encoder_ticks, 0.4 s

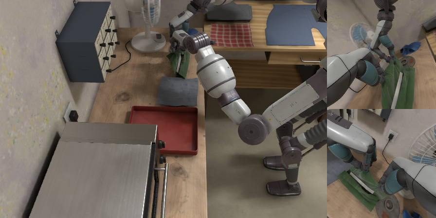R joints 80 62 -55 113 59 -60 39, 730 -262 933, 0 15 -99, 98 20 3, 0, tips 17 49 153, 26 62 154, 6 62 155. L joints 68 14 -43 105 40 -61 -4, 739 -172 944, 29 -29 -91, -48 78 -40, 0, tips 19 -48 153, 28 -63 155, 6 -59 154. Torso joints 436. Base. Camera 677 1075 1855, 8 -67 -74, -100 -7 -4
2957,2757,1421,3331,2717,1360,2493,0,17,49,153,26,62,154,6,62,155,2816,2203,1559,3238,2508,1354,2002,0,19,-48,153,28,-63,155,6,-59,154,436,0,0,2048

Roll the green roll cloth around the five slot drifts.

2945,2765,1422,3346,2704,1363,2510,0,24,74,144,28,45,148,7,53,151,2805,2207,1556,3250,2499,1355,2007,0,24,-73,144,29,-44,147,7,-53,150,436,0,0,2048
